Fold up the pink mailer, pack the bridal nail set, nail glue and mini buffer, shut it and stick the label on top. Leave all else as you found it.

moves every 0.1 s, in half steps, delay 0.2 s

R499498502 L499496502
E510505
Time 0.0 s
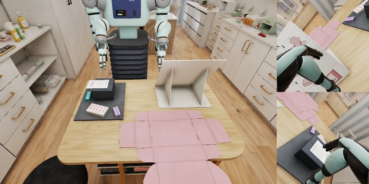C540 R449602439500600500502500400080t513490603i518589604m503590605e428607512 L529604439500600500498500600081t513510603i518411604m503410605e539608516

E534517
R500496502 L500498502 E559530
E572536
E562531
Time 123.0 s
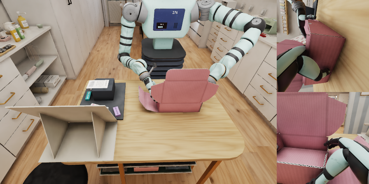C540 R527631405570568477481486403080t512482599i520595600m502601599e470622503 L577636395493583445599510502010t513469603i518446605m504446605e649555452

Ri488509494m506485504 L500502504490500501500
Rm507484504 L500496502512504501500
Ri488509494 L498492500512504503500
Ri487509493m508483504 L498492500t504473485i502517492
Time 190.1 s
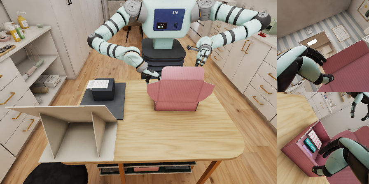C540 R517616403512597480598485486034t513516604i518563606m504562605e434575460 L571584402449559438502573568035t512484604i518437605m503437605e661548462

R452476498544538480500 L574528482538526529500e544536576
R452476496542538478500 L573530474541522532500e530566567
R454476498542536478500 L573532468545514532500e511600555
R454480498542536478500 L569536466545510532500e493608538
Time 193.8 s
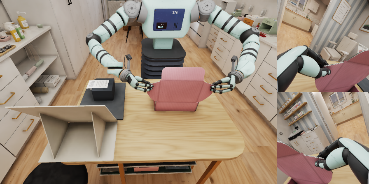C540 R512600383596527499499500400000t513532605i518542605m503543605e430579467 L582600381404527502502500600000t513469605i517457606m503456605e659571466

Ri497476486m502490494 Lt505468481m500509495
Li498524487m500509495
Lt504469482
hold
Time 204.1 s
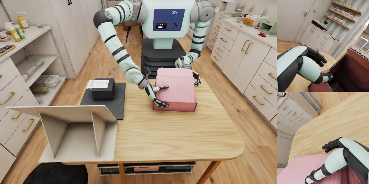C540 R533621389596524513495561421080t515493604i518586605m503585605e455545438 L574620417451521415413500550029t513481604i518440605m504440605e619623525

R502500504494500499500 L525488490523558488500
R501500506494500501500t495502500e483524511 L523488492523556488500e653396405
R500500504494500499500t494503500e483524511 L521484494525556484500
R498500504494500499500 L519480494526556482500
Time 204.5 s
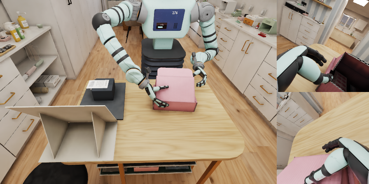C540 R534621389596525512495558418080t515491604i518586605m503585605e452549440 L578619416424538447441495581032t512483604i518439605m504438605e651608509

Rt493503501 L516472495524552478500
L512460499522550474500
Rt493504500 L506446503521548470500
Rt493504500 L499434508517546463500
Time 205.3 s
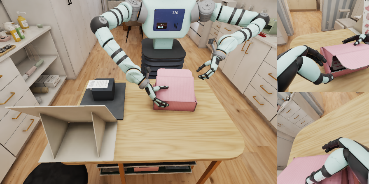C540 R534621389596525511495556417079t514493604i518586605m503585605e450551441 L580602420438575521504476597032t513483604i518438605m504438605e668548472

L416464541495540459500
L408482542485532463500
Rt494503499 L406508540471522465500
L409528536460514470500
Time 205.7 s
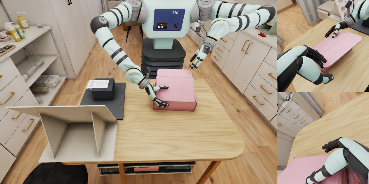C540 R534621389596525511495556417079t513493604i518586605m503585605e450551441 L565594429473590535526471592032t513483604i518439605m504438605e652540454

Rt494503499 L411542534452508476500
Rt494504500 L417546531449504482500
Rt494505500 L448526522467502491500
L483506509
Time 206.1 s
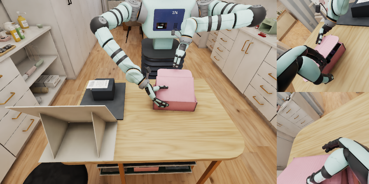C540 R534621389596525511495556417079t513494603i518586605m503585605e450551441 L546602436497600507531494595032t513483604i518439605m504438605e622541438

Rt496504500 L500500502498500502500
L504498502
hold
L500500500
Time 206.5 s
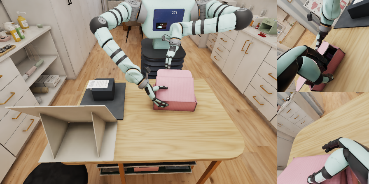C540 R533621389596525511495556417076t511497604i518586605m503585605e450551441 L541605437499600497532503595032t513483604i518439605m504438605e618542437

R499498508502500500500t497502500 L496508498
R499496514504498500500 L494518495498500500500t500499500m500501500
R499496512t498500500 L498528496492500501500m500499500
R499498506498500500500 L500536498486500505500m500498501
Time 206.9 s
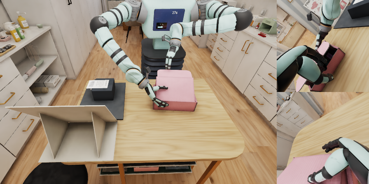C540 R533621390596525512495557418074t512499604i518586605m503585605e450550441 L541606437499600497532504595031t513483604i518439605m504440605e617544437

L500538496479500508500i500501500
Rt499499500 L501540492475500510500t500499500i500502500m500497501
Rt501496501 L501544488467500511500t500496500i500503500m500498501
R504496502502500500500t502495500m499497500 L501544484459500512500t501491498i500505499m500500501
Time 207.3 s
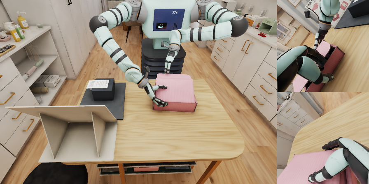C540 R533621391596525512495557418075t510499604i518586605m504587605e449551442 L540614435494599484531517593029t513482604i518439605m504443604e617555437

R504496502504500500500t503496500 L500536480457500514500t501485497i500508498m500501500
R504498504t502498500m498495501 L500526476461500515500t500501500i500499500m499494502e510564523
Rm498494501 L501514484475500510500i500497501m499491503
Rm498493501 Lm499488504
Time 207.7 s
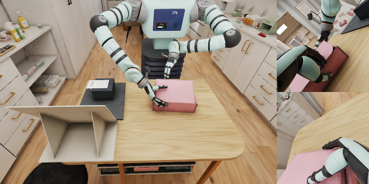C540 R533621391596525512495557418080t512494604i518586605m505589604e450549441 L540623430485589456528546584012t513472603i518446604m504449602e617571442

Li500497501m499489504
Rm498492501 Lm500489503
Rm498491501
Rm497491501 Lm500491502
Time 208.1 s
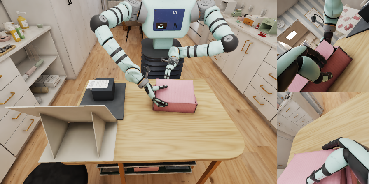C540 R533621390596525512495557418080t513493604i518586605m504589605e450549441 L540624429483585450527553580025t513480604i518442605m503444605e618573442

hold
Rm498492501
hold
Lm500495501
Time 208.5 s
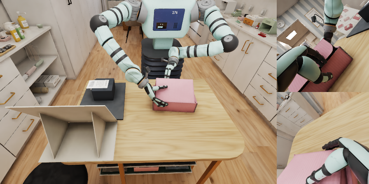C540 R533621390596525512495557418080t513493604i518586605m503586605e450549441 L540624429483585450527553580027t513480604i518441605m503440606e618573442

hold
L502498498498500500500m500496501
R504496504 L503500494492500503500m500497501
L501502488484502505500e505516506
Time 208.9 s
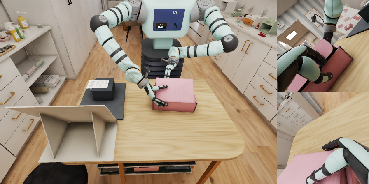C540 R533621391596525512495557418079t513493604i518586605m503585605e450549441 L540624429483584449527554580027t513480604i518441605m503439606e618573443

L502502480481502506500m500497501e509522511
L502502472481500506500m500497501
R504498504500502500500m500495500 L500502472484500505500
R503498506496502500500 L498500476488500505500m499497501
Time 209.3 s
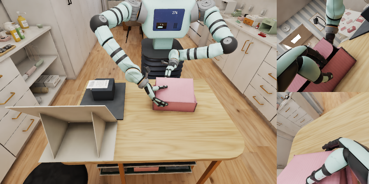C540 R533621390596525512495558418079t513493604i518586605m503584605e450549441 L540625425479578440525563573027t513480604i518441605m504440606e619577444

R505500510488500499500 L499498484494500503500
R507504513482498500500t497500500m500497500
R501504510480500502500 L500496500
R497504506478502502500t492501500 L501494506
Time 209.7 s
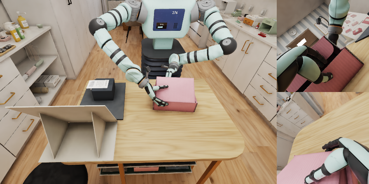C540 R534621391596526510495553415079t518492604i518586605m503583605e443562447 L539625420477572435523569568026t513480604i518441605m503442606e619577444

R498506502480500500500t489501500m501499501 L503486516504500498500m500496501
R500508502482500500500t487501500m501501501 L504478520510500497500
R500508502482500500500t486502500m501503500 L503464514517498493500e509472491
R500506504484500501500t486502500m500503500 L501452506521500492500m500496500e507456485
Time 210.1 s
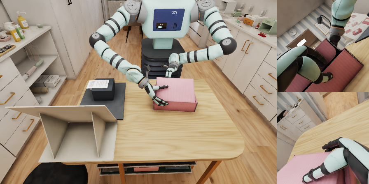C540 R533622391596528507495540409079t520492604i518586605m503582606e440577455 L540623423478574436524567570026t513480604i518441605m503442606e620577445

R498502502488502501500t488503500m500503499 L500464504516500495500
R500502502t490503500 L500484504m500502499
Rt491503500
Rt493503500 Lm500503499
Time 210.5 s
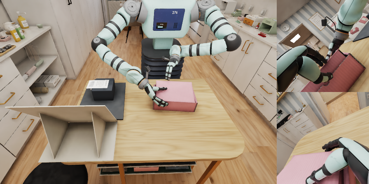C540 R533623391596529503494532405080t512492604i518586605m504585606e440583459 L540617425481582446526557578028t513480604i518441605m503438606e621571443

hold
Rt494503500
Rt495503500
R501500508496500500500t496503500 L501498492508502497500
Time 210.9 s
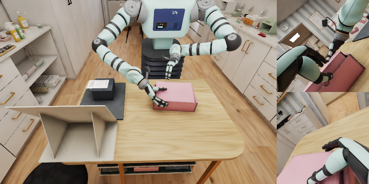C540 R533623392596529503494532405080t510493604i518586605m504586605e440583459 L540616425481582446526557578027t513480604i518441605m503441605e621571443

R503502514490500501500 L500498476521502492500
R501502512488502501500t497502500 L501504470523502492500
R499502506490502501500 L500514476521502494500e495462490
R502502504490500501500t497500500 L501524484516500495500e491478493
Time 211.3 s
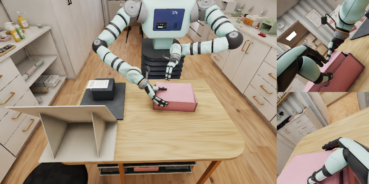C540 R533624393596529502493528404078t510495604i518586605m504586605e440588463 L540617421484587454529549582027t513480604i518441605m503441605e621565441

R504502504492500501500t497499499 L501530494512500495500e490498497
L500526500e494508499
Rt498498499 L502518502e496508502
Rt502498500 L502510502
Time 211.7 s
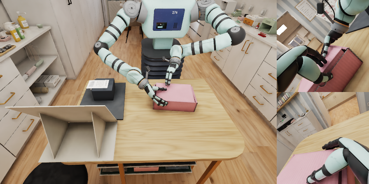C540 R533625393595530500493523403078t510495605i518586605m504586605e441591465 L540623418487592464531538587027t513480604i518441605m503441605e620563440

Rt503499500 Lm501501501
Rt504499500
Rt502500500
hold
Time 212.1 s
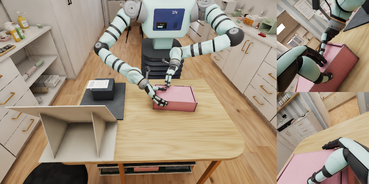C540 R533625393595530500493522403080t512493604i518586605m504586605e441590465 L540625418487592464531538587027t513480604i518441605m504441605e620564440

R500496500t500498500i500502500m499502501
R500492498t500499500i500501499m499499500
R496478496t500508500i500494500m500493500 Lm500501501
R488460495t501514501i500490500m500489500 L500502502
R470444501494496499500m500488500
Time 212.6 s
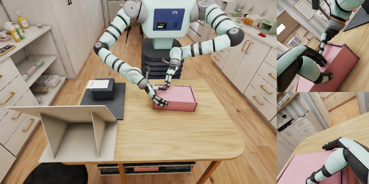C540 R533623393595530500493522403079t512493604i518584606m503585605e440589464 L540625418487592464531538587027t513480604i518441605m504441605e620564440

R451434510484492501500t500511500i500491499m500488500 L500504502502500500500
R433438514472486504500t500511500i500489500m500488500 L499506492
R420448519461480505500t500511500i500488500m500488500 L498504478
R412454518453476504500t500510500i500488500m500489500e455398508 L499504462
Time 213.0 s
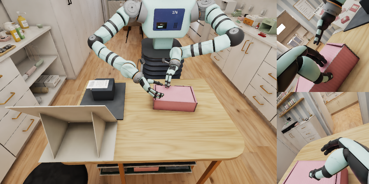C540 R522610394595532501498510401050t513508605i518572605m503570605e430575465 L540625418487592464531538587026t513480604i518441605m504443605e619564440

R412456520451474506500t500508500i500495500m500495500 L499506446m499496502
R414458523453474506500t500503500i500495500m500496500 L499506438m499495503e489480493
R412462522451472506500t500503500i500497500 L498506436m499494503e487480493
R412466522451472506500t500507498i500494499m500496499 L498504436m499493504e486486495
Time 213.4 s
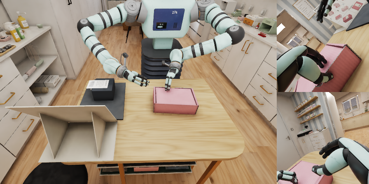C540 R502601399593537505516474405030t513518605i518562605m503561605e421557469 L539625407488593464531538587025t513481604i518441605m503446603e618560439

R410470522451472506500t500502500i500498500m500499500 L500504436t499498500m500492504e484488495
R410476522449472506500 L500504436m500492504e484492497
R410480522449472506500 L497506438t499500500m500491504e480496496
R410482522449472506500 L499502446t500502500i500498500m500489504e480494496
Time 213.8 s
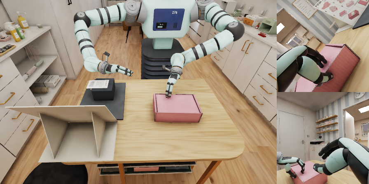C540 R482594404589545508535442426024t513521604i518558605m503558605e417552475 L538625394488593464531538587025t513480604i518441605m503444604e615556437

R408486522449472506500 L500494458502500500500
R408488522449472506500 L508470475504502498500m500492502
R409488526449472506500 L521438492508504497500m500499500
R409486530449472506500 L544428498510508497500m500505498e538422503
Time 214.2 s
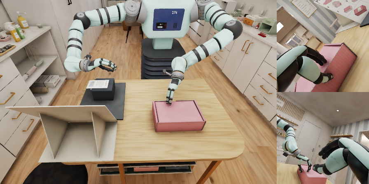C540 R461592408585552506550422462025t513520605i518558605m503559605e417554475 L538623384488593466532536588033t512482604i518439605m503433608e613553437

R409488530449472506500 L571440490510514495500m500506498e549422510
R438490521463480505500 L588450482513516493500m500505498e555424519
R479494506 L592456478513516491500e544424522
R500496502 L592456478513518491500
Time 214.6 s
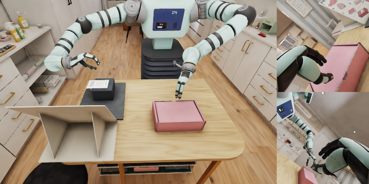C540 R442590413582557502557418501025t513520605i518558605m503559605e421558470 L551610382489596475541527587031t512482604i518439605m503438606e624536439

R504498504500498500500 L590456480515518491500
L588456480515518493500
L588454480513518493500
L578454479508514495500e437424515
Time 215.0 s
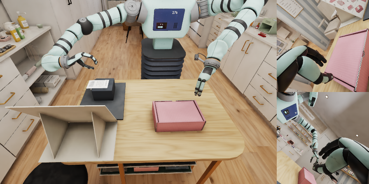C540 R441590413582557503557418502025t513520605i518558605m503559605e421559470 L571602377493599486555516582030t512482604i518439605m503439605e627517445

L564460481506510495500e479468510
L555474491509508493500e502492504
L553476491509508493500e510500503
L563470485509512493500e518508502
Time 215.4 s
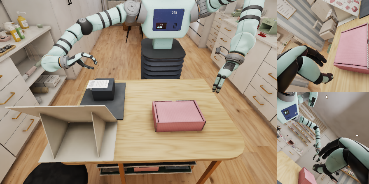C540 R441590413582557503557418502025t513520605i518558605m503559605e421559470 L586593373496600494563508577030t512482604i518439605m503439605e622507448

L578464483511516493500e522516500
L557472489e514514497
L522488498502504498500e504508498
hold
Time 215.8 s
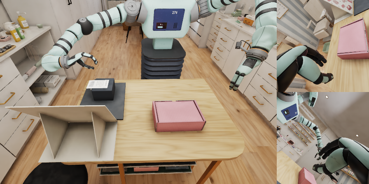C540 R441590413582557503557418502025t513520605i518558605m503559605e421559470 L599588370499600500569501572030t512482604i518439605m503439605e627509448

hold
hold
hold
L504498502
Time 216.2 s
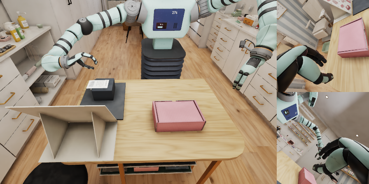C540 R441590413582557503557418502025t513520605i518558605m503559605e421559470 L599588370500600500570500572030t512482604i518439605m503439605e627509448

R506494503
hold
R504496504 L502498504
hold
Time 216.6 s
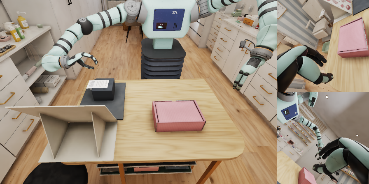C540 R442590413582557503557418502025t513520605i518558605m503559605e421559470 L599588370500600500570500572030t512482604i518439605m503439605e627509448

hold
B500498500
B499487500
B498471501
B498458501
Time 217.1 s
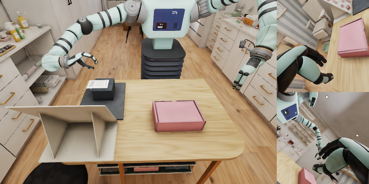C540 R440589413582558503558418502025t513520605i518558605m503559605e418559470 L598589370499600500570501572030t512482604i518439605m503439605e625509448

B497453501
B497456501
B498466500
B499481500
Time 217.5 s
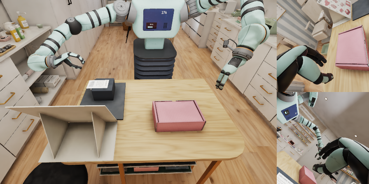C540 R419591414582556503556417502025t513520605i518558605m503559605e400559470 L576587371501600500570500572030t512482604i518439605m503439605e606509449

hold
hold
hold
hold
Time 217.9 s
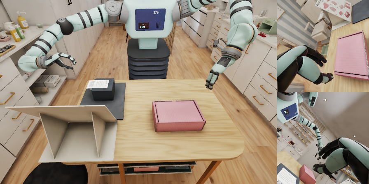C540 R416589413582557503557418502025t513520605i518558605m503559605e395558470 L575588371499600500570501572030t512482604i518439605m503439605e602509449

hold
hold
hold
hold
